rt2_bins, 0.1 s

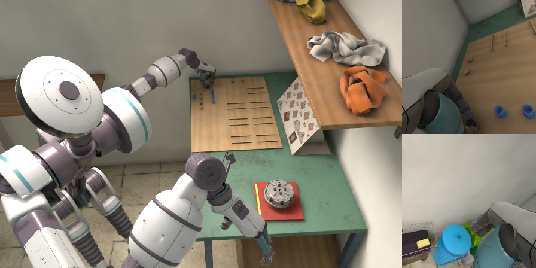R 687 100 458, 0 0 -100, 100 0 0, 119, tips 21 -14 152, 30 130 154, 6 130 155. L -231 996 40, -1 -1 -100, -29 -96 1, 3, tips 21 -40 153, 24 -74 155, 9 -54 85. Base. Camera 959 -336 1351, -50 52 -69, 75 66 -4

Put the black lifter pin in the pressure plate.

0 128 128 128 128 128 128 0 128 128 128 128 128 128 128 128 128 128 128 136 128 128 128 255 128 128 128 128 128 128 128 128 128 128 128 128
